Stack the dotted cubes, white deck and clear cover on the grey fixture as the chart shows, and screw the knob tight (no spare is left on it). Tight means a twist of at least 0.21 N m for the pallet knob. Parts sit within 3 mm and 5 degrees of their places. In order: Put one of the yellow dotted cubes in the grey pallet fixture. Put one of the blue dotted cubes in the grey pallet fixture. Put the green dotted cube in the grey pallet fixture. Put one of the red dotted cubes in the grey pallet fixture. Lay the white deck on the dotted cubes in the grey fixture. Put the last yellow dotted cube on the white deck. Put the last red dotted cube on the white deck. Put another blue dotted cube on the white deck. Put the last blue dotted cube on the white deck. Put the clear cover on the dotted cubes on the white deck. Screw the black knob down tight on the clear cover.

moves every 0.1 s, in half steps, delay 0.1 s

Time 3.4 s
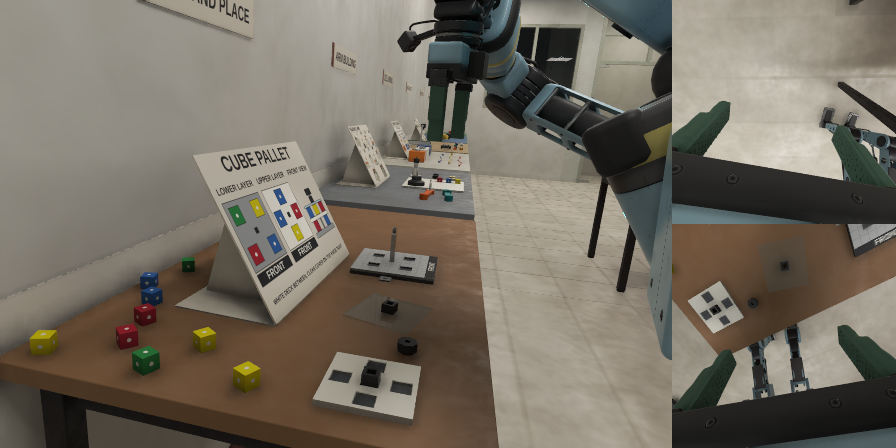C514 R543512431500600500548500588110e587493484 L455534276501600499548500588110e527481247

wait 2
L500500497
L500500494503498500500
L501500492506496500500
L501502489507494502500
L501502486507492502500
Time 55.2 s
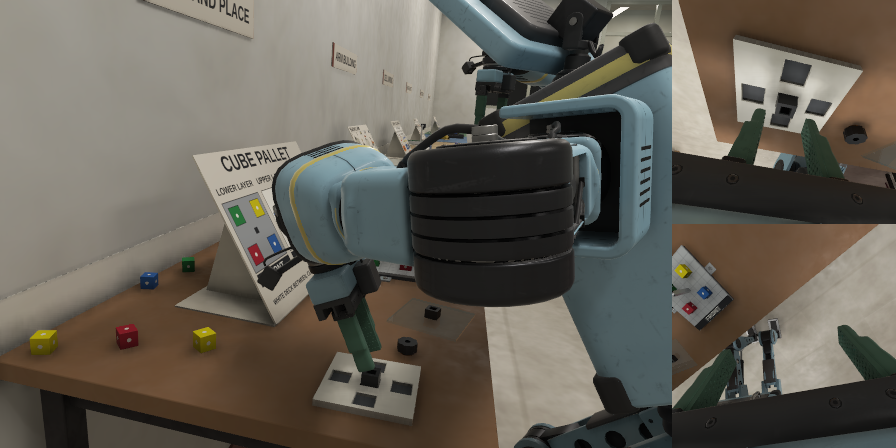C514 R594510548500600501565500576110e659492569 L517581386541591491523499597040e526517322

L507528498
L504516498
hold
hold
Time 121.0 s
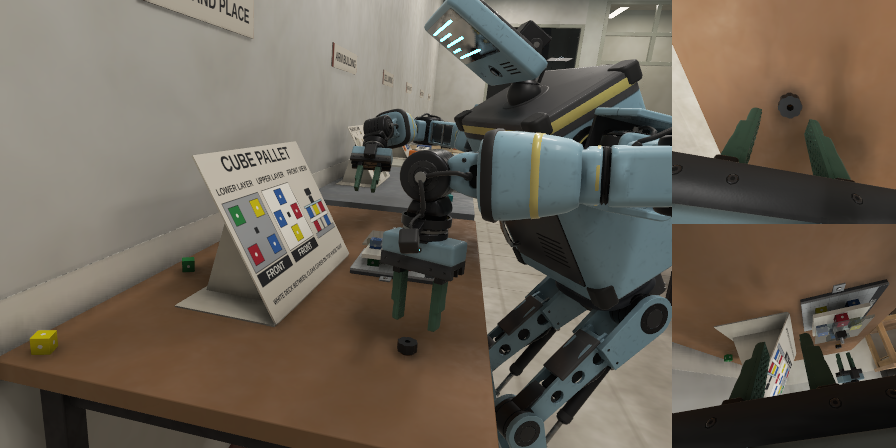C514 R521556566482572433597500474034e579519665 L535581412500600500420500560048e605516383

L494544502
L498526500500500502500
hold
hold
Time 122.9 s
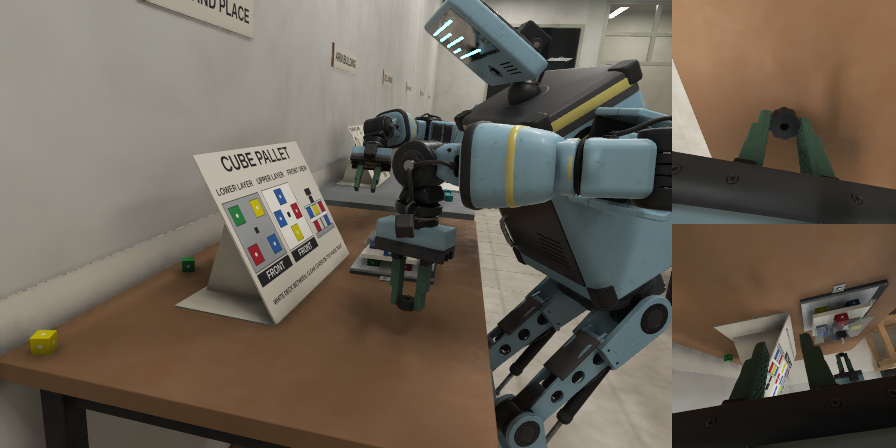C514 R521556566482572433597500474034e579519665 L534576425499600499416500555028e599514385

L504478606502488500500e445478531
L504478606502488500500
L504480606502488500500
L504480606500488500500
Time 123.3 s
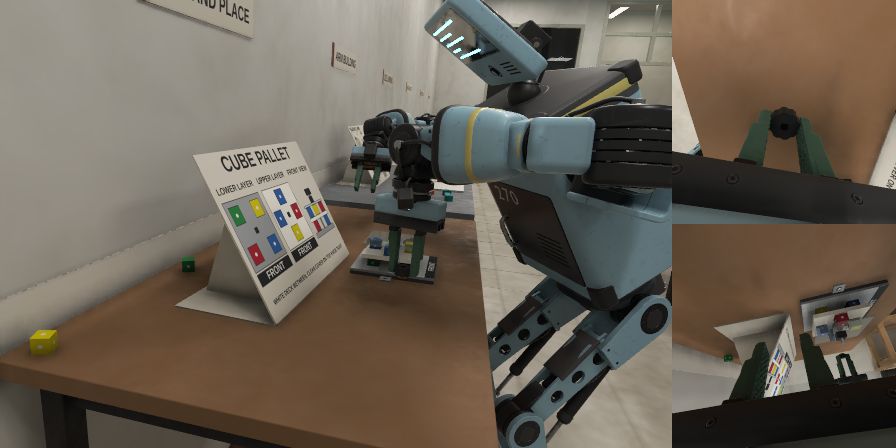C514 R521556566482572433597500474034e579519665 L535572448500600500411500546028e586509392

L506478604500488500500e435478557
L506478606502488500500e439474561
L504478606502488502500e441474567
L504480606502488502500
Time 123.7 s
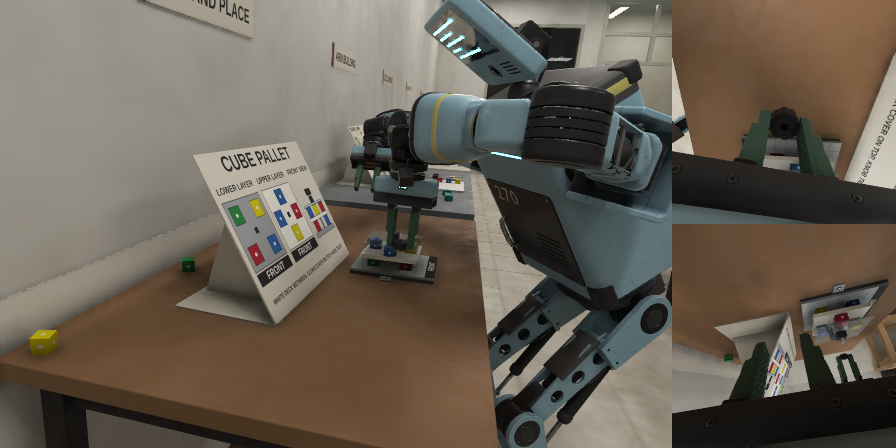C514 R521556566482572433597500474034e579519665 L536567471500600500407500538028e572504405

L504478604502488500500
L504480604500488500500
L504480598500490500500
L505484576502492500500e473482565
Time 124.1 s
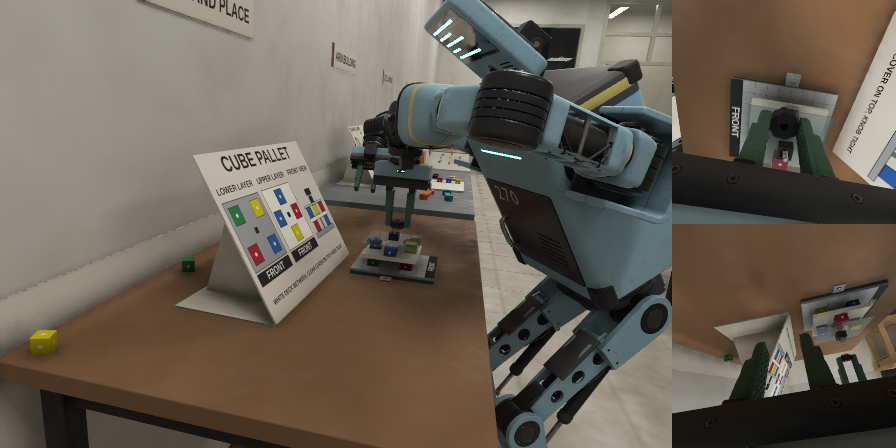C514 R521556566482572433597500474034e579519665 L537562495500600500404500529028e560500422

L503490550502494502500
L500496524
hold
L500500500
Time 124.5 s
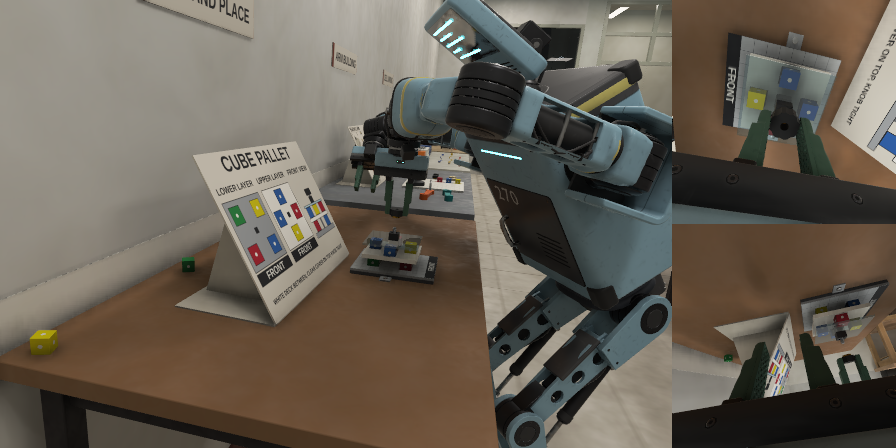C514 R521556566482572433597500474034e579519665 L537559507500600500403500524028e555498433

hold
L500502502
L500512508
L502522514
L502522512
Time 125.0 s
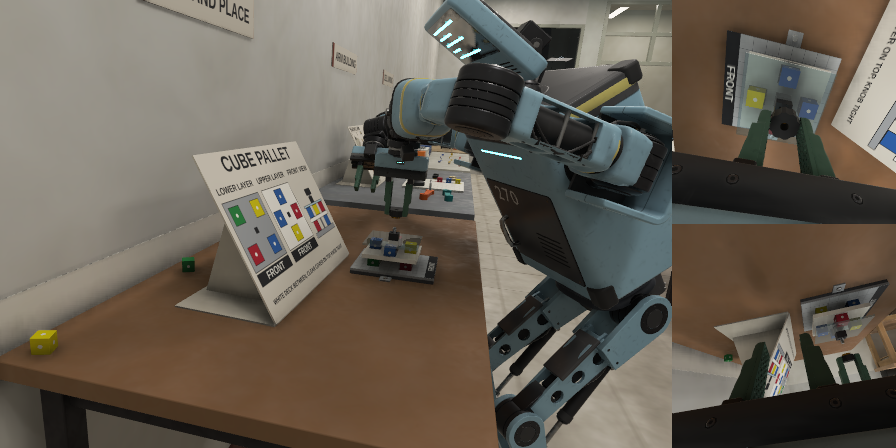C514 R521556566482572433597500474034e579519665 L537561508500600500403499525028e555498433

L500518506
L500514502
L500512502
L500510502
